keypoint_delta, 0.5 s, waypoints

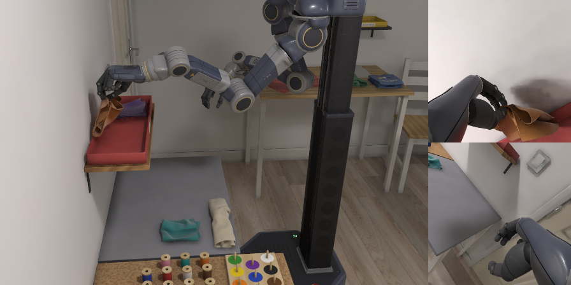R -3 740 1866, -18 98 -10, -85 -20 -49, 39, tips 15 20 124, 24 74 125, 6 74 125, -10 41 66, -22 39 59. L -316 466 1244, -57 82 -5, 82 57 8, 0, tips 16 -42 123, 24 -55 125, 6 -54 124, -10 -43 56, -22 -42 51. Base. Camera 942, 0 44 90, 100 0 0

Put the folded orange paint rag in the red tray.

R500500500504501502496499498t500500500i500500500m500500500r500500500l500500500 L561584481499501498499501497t501488496i498508497m500506497r500500500l500500500 B500500500
